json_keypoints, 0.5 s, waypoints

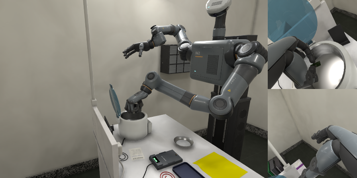R 475 -275 438, 71 40 -58, 55 -83 9, 96, tips 17 -13 122, 29 106 124, 6 107 125, -18 107 121. L 564 -62 126, 6 0 -100, -100 -3 -6, 1, tips 17 -32 108, 25 -54 109, 6 -45 64, -13 -42 57. Camera 879 698 484, -38 -89 -25, -92 39 -2
{"right": {"points": [389.8, -322.8, 508.3, 442.8, -226.7, 432.7, 506.4, -323.1, 443.6], "thumb": [16.8, -12.7, 121.9], "index": [29.1, 105.9, 123.5], "middle": [5.6, 107.0, 124.6], "ring": [-18.0, 106.8, 121.1]}, "left": {"points": [557.1, -61.4, 245.6, 553.8, -61.9, 125.2, 575.1, -61.3, 126.5], "thumb": [17.0, -31.7, 107.5], "index": [24.6, -53.9, 108.7], "middle": [5.6, -45.1, 63.8], "ring": [-13.4, -41.7, 57.2]}}

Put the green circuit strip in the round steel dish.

{"right": {"points": [390.1, -322.6, 508.1, 443.0, -226.5, 432.4, 506.6, -322.9, 443.3]}, "left": {"points": [484.5, 10.4, 272.7, 490.7, 9.4, 152.4, 511.0, 7.5, 155.2], "thumb": [18.2, -37.8, 105.6], "index": [24.6, -48.8, 105.7], "middle": [5.6, -45.3, 62.8], "ring": [-13.4, -42.3, 56.6]}}
